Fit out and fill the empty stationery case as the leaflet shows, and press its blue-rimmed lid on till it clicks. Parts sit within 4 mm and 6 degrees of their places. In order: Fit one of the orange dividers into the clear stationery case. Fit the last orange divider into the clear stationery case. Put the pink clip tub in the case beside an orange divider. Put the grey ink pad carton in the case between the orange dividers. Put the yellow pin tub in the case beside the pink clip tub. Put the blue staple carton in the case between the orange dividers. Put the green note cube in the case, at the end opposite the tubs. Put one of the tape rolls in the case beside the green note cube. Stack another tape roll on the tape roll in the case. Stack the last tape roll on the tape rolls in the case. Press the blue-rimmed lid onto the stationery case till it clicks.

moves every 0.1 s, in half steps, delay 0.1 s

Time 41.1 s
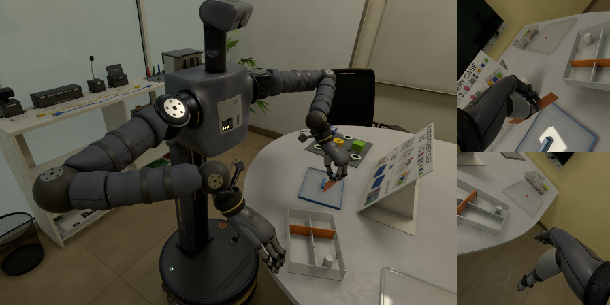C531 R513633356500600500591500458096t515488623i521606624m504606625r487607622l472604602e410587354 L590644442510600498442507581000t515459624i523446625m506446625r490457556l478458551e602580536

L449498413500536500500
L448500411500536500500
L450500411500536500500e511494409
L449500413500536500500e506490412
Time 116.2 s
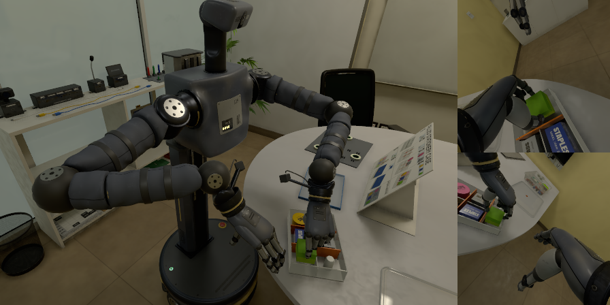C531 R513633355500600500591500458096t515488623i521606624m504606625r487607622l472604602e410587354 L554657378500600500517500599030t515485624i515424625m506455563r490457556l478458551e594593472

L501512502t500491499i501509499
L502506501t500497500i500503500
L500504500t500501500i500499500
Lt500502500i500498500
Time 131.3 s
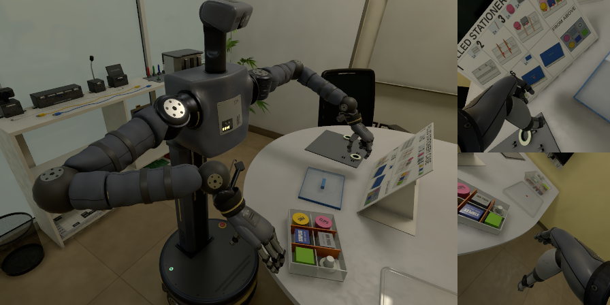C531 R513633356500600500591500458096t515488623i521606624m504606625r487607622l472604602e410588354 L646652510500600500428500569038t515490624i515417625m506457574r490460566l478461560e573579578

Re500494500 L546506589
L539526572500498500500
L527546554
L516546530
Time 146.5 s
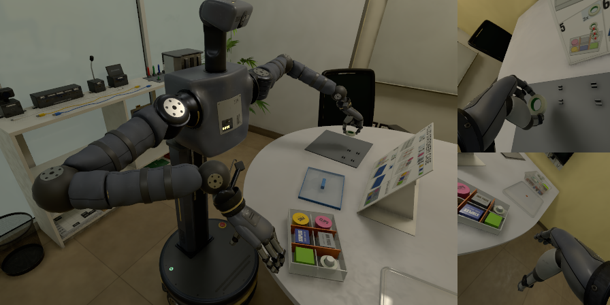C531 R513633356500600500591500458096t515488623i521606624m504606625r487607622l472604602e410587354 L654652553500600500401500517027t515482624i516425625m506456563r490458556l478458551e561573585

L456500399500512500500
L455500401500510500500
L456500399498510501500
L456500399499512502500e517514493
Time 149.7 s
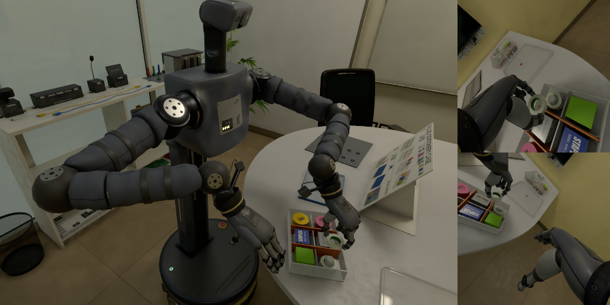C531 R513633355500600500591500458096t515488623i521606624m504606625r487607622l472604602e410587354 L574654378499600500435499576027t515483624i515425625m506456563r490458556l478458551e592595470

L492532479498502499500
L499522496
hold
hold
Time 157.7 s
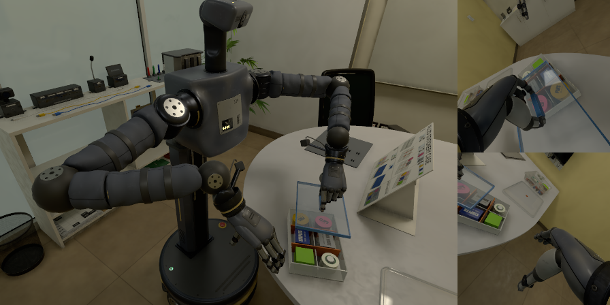C531 R513633356500600500591500458096t515488623i521606624m504606625r487607622l472604602e410587354 L574649414500600501523499597037t516489625i515420625m506455562r490457556l478458551e606582507

L465508414498492499500e489506407
L470518428498492499500
L482528457
L493530481
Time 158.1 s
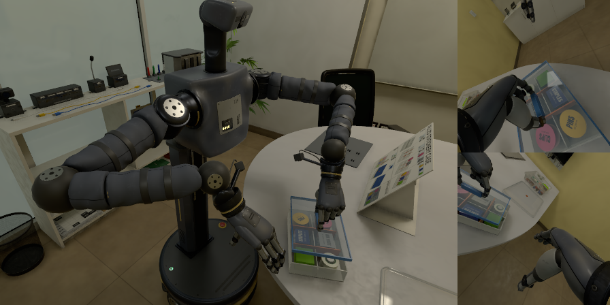C531 R513633355500600500591500458096t515488623i521606624m504606625r487607622l472604602e410587354 L566652396500600501517499599037t516489625i515420625m506455562r490457556l478458551e603585490

L499520498
hold
hold
L500498500
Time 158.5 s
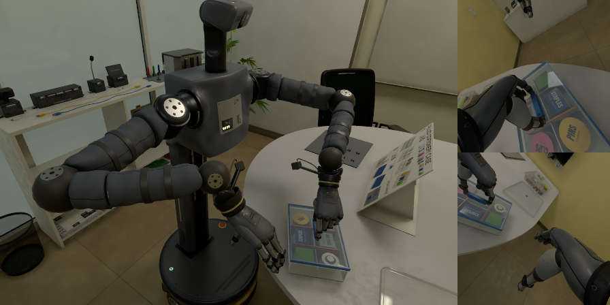C531 R513633356500600500591500458096t515488623i521606624m504606625r487607622l472604602e410587354 L566656395500600500517500599037t516489625i515420625m506455562r490457556l478458551e602587489

hold
hold
hold
L501508498
L502516499
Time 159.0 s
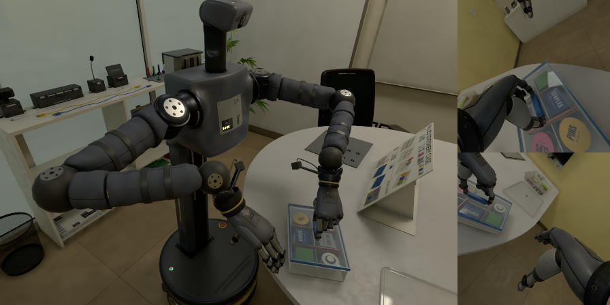C531 R513633356500600500591500458096t515488623i521606624m504606625r487607622l472604602e410587354 L566656395500600500517500599037t516489625i515420625m506455562r490457556l478458551e602587489

L501514498
L500510500
L500506500
L500504500
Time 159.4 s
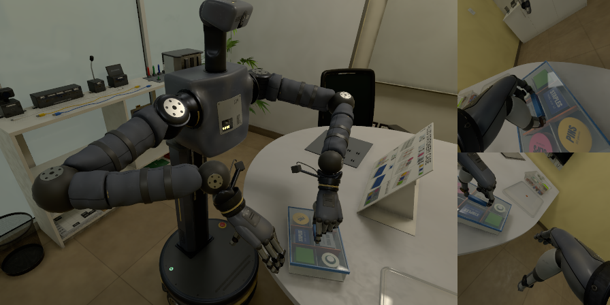C531 R513633356500600500591500458096t515488623i521606624m504606625r487607622l472604602e410587354 L566659395500600500517500599037t516489625i515420625m506455562r490457556l478458551e602589489

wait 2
L500508500
L500514500t500482498
L499518502
L501524502
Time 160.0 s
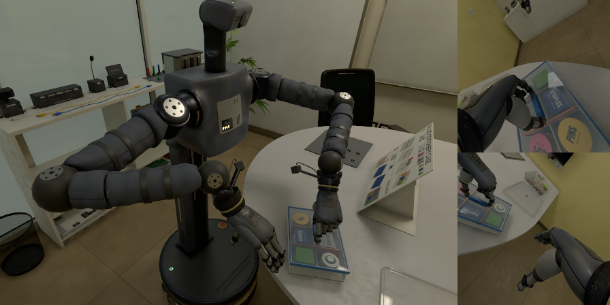C531 R513633356500600500591500458096t515488623i521606624m504606625r487607622l472604602e410587354 L566659394500600500517500599037t516490625i515421625m506455562r490457556l478458551e602589489

L501528502
L501532502
L501536502
L503542505
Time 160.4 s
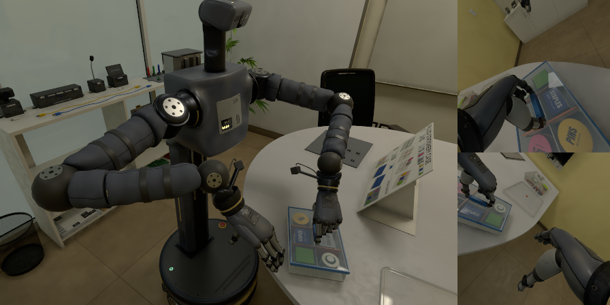C531 R512633356500600499591499458096t515488623i521606624m504606625r487607622l472604602e410587354 L566659394500600499517501599038t515492624i515422625m506455562r490457556l478458551e602590488

L503544505
L503546505
hold
L504548507
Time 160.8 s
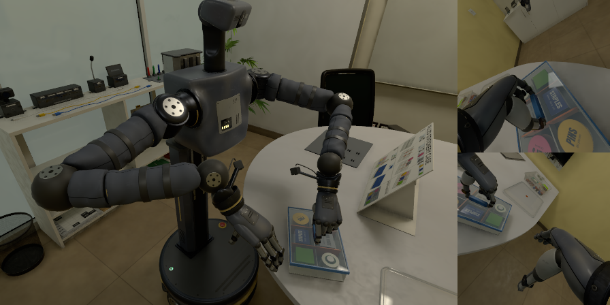C531 R512632356501600499591499458096t515488623i521606624m504606625r487607622l472604602e410587354 L566660394500600500517500599039t515493624i515423624m506455562r490457556l478458551e601590488

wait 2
L504536507
L504526507
L502516507e502500507
L503506505
L503498505
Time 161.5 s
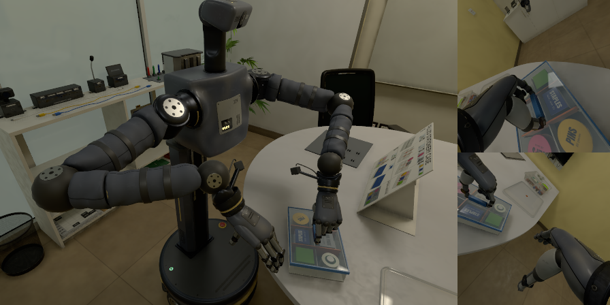C531 R513633356500600500591500458096t515488623i521606624m504606625r487607622l472604602e410587354 L566660394500600500517500599038t515491624i515422625m506455562r490457556l478458551e602589488

L501492502
L501492502
L500492500
hold
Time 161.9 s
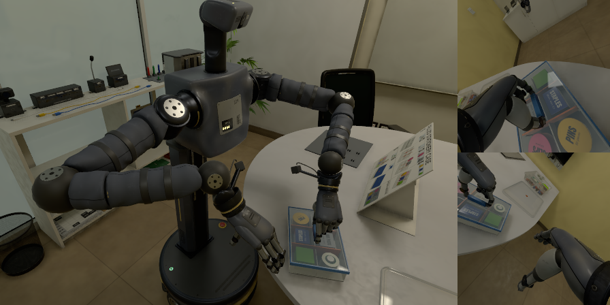C531 R513633355500600500591500458096t515488623i521606624m504606625r487607622l472604602e410587354 L566659395500600500517500599037t515490625i515421625m506455562r490457556l478458551e602589489

hold
hold
L500500500t501490499i501510499
L500502500t500499500i500501500
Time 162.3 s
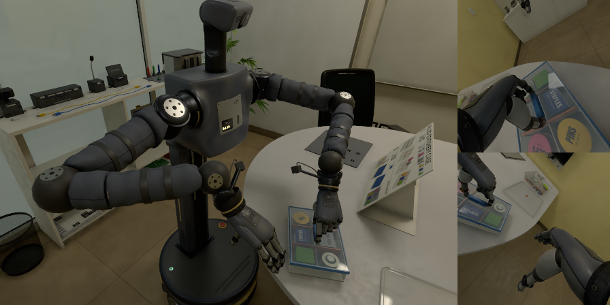C531 R513633355500600500591500458096t515488623i521606624m504606625r487607622l472604602e410587354 L566659395500600500517500599038t515490625i515421625m506455562r490457556l478458551e602589489

Lt500501500i500499500
L499496502t500502500i500497500
L499480502t500503500i500497500
L499462502t500507500i500492500m500501502r500501502l500501501
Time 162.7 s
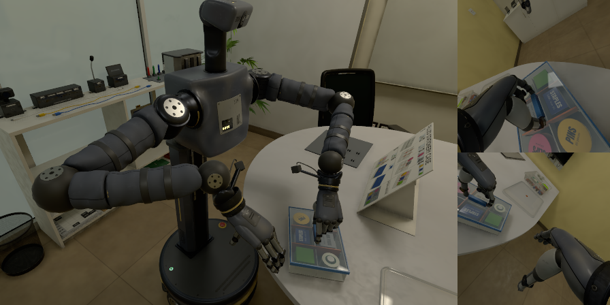C531 R513633355500600500591500458096t515488623i521606624m504606625r487607622l472604602e410587354 L566657395500600500517500599042t515493625i515418625m506455562r490457556l478458551e602588489

L500444506t500512500i500485500m500501506r500502504l500502504
L500432515t500509500m500500507r501503505l501502506
L502428528m500500506r500501506l501501504e510454530
Re500500500 L502430540m500500506r500500504e509452540
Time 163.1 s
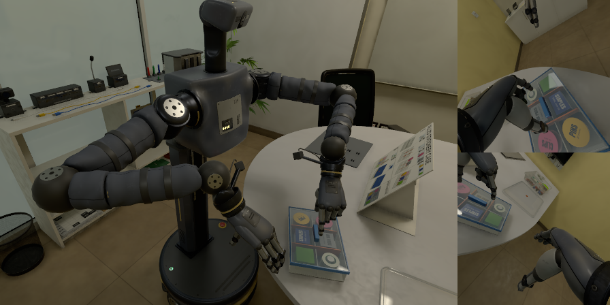C531 R513633355500600500591500458096t515488623i521606624m504606625r487607622l472604602e410587354 L566645397500600500517500599059t515504625i515403625m506456569r490459560l478460556e603583491

L504438556r500499503l500500502
L504444570r500500502
L502452582r500500502
L503458587m500500501l501500501
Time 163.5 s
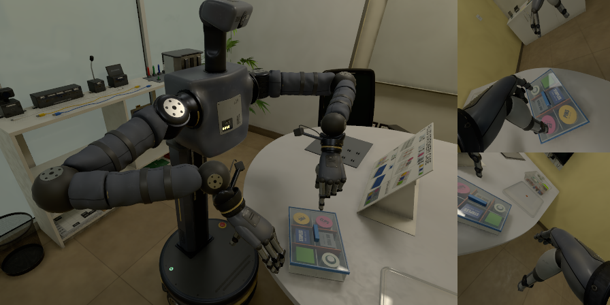C531 R513633355500600500591500458096t515488623i521606624m504606625r487607622l472604602e410587354 L567630412500600500517500599060t515504625i515403625m506456574r490459565l478460558e606573509

L503464587r500501501
L503466580r500501501
L504474562l500501501
L502484540e492490548
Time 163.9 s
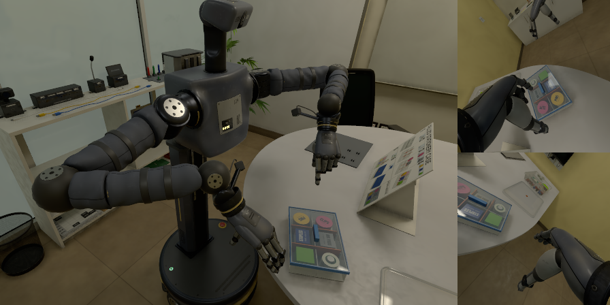C531 R513633356500600500591500458096t515488623i521606624m504606625r487607622l472604602e410587354 L568623430500600500517500599060t515504625i515403625m506456574r490460566l479461559e604571527

L501492519
L500498506
hold
hold
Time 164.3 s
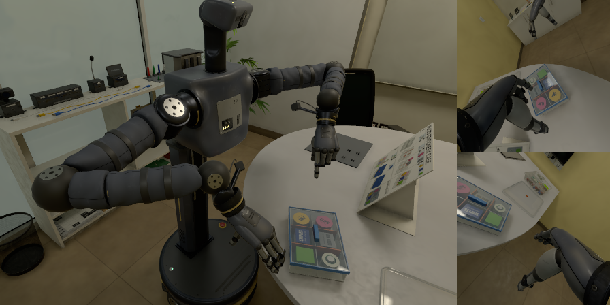C531 R513633355500600500591500458096t515488623i521606624m504606625r487607622l472604602e410587354 L568622432500600500517500599060t515504625i515403625m506456574r490460566l478461559e604570530

hold
hold
hold
hold
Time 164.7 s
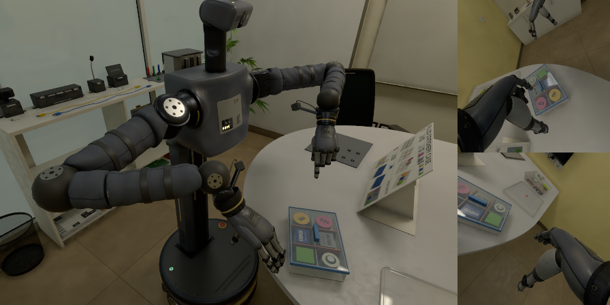C531 R513633356500600500591500458096t515488623i521606624m504606625r487607622l472604602e410587354 L568622432500600500517500599060t515504625i515403625m506456574r490460566l478461559e604570530

hold
hold
hold
hold
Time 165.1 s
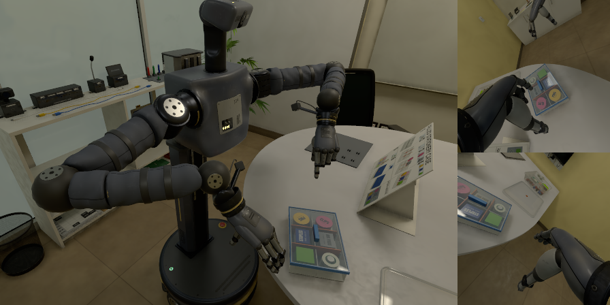C531 R513633356500600500591500458096t515488623i521606624m504606625r487607622l472604602e410587354 L568622432500600500517500599060t515504625i515403625m506456574r490460566l478461559e604570530

done
